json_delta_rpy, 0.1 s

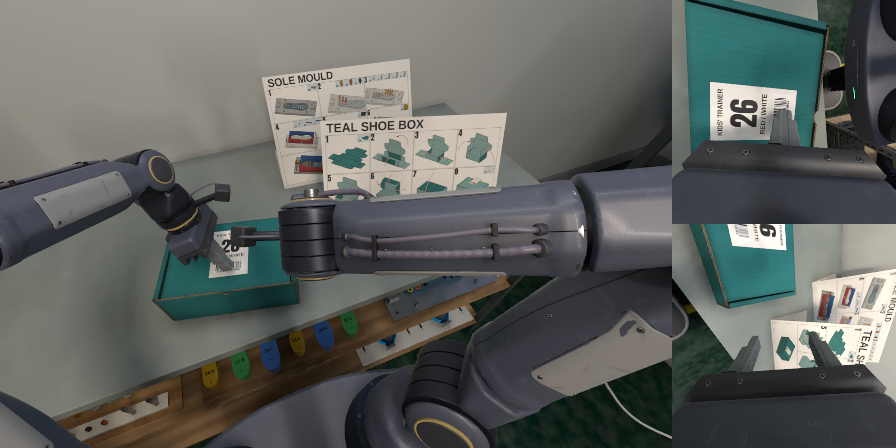R 360 -106 218, 63 -14 -77, 74 -18 64, 70. L 426 61 112, -23 -26 -94, -96 22 17, 0. Base. Head -21 50. Camera 43 -28 631, 59 -23 -77, -36 -93 0

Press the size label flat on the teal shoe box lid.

{}
